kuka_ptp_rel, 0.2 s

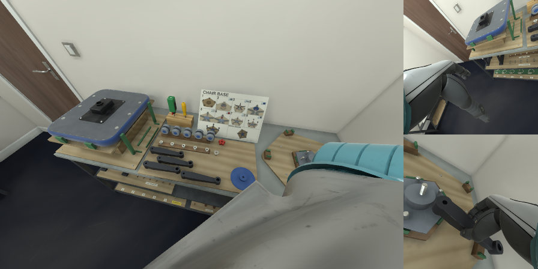R joints -40 38 62 50 52 -35 9, -51 -808 95, -1 -1 -100, 11 -99 0, 26, tips 16 25 125, 22 67 126, 5 67 125. L joints -8 54 30 129 58 -88 17, 366 421 349, 0 0 -100, -100 0 0, 96, tips 15 12 123, 21 -106 124, 4 -106 125. Torso joints 444. Base. Head -34 48. Camera 96 -44 719, 55 -37 -74, -56 -83 0

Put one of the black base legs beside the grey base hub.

R: PTP_REL {A1 2.23, A2 0.86, A3 -1.18, A4 -3.87, A5 1.16, A6 1.86, A7 -2.58}
R: GRIP(11.9)
L: PTP_REL {A1 0.09, A2 0.06, A3 -0.14, A4 -0.02, A5 -0.03, A6 0.01, A7 0.08}
